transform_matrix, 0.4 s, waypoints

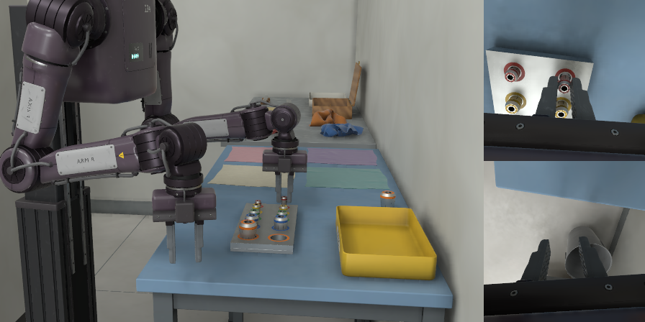R 342 -301 74, 0 1 -100, 93 37 0, 35. L 433 188 48, 0 0 -100, 99 17 0, 16. Base. Camera 698 -1256 493, -25 94 -23, 97 25 0
right matrix: -0.370 0.929 0.000 0.342 0.929 0.370 0.006 -0.301 0.006 0.002 -1.000 0.074; gripper: 0.035
left matrix: -0.166 0.986 0.000 0.433 0.986 0.166 0.001 0.188 0.001 0.000 -1.000 0.048; gripper: 0.016
base: 0.000 0.000 0.000

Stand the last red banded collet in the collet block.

right matrix: -0.370 0.929 0.000 0.342 0.929 0.370 0.007 -0.301 0.007 0.003 -1.000 0.074
left matrix: -0.174 0.985 -0.002 0.433 0.985 0.174 0.002 0.188 0.002 -0.001 -1.000 0.037; gripper: 0.008
